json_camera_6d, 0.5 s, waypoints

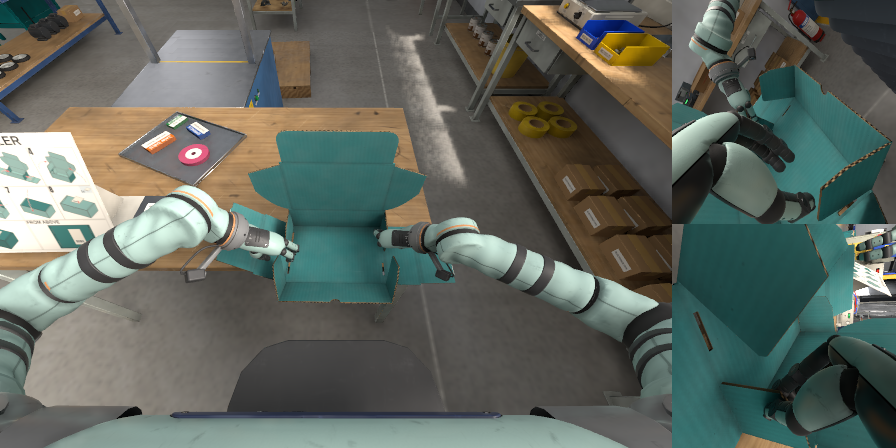R 125 33 630, 0 -6 100, -100 -2 0, 0, tips 11 32 104, 18 40 105, 2 42 104. L -123 70 522, 0 40 91, -100 3 -1, 32, tips 13 -17 105, 18 -62 105, 4 -61 105. Base. Head 0 52. Camera 1403, 0 -55 -84
{"right": {"position": [0.125, 0.033, 0.630], "rotation": [-0.015, 0.998, 0.057, -1.000, -0.015, 0.000], "gripper": 0.000, "thumb": [0.011, 0.032, 0.104], "index": [0.018, 0.040, 0.105], "middle": [0.002, 0.042, 0.104]}, "left": {"position": [-0.123, 0.070, 0.522], "rotation": [0.030, 0.914, -0.404, -1.000, 0.028, -0.010], "gripper": 0.032, "thumb": [0.013, -0.017, 0.105], "index": [0.018, -0.062, 0.105], "middle": [0.004, -0.061, 0.105]}, "base": [0.000, 0.000, 0.000], "head": [0.000, 0.908]}

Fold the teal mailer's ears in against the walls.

{"right": {"position": [0.126, 0.035, 0.633], "rotation": [-0.016, 0.999, 0.046, -1.000, -0.016, 0.003], "gripper": 0.000, "thumb": [0.019, 0.065, 0.084], "index": [0.014, 0.015, 0.090], "middle": [0.004, 0.032, 0.098]}, "left": {"position": [-0.133, 0.106, 0.551], "rotation": [-0.012, 0.921, -0.390, -1.000, -0.008, 0.014], "gripper": 0.033, "thumb": [0.013, -0.016, 0.104], "index": [0.018, -0.062, 0.105], "middle": [0.004, -0.062, 0.105]}, "base": [0.000, 0.000, 0.000], "head": [-0.002, 0.905]}
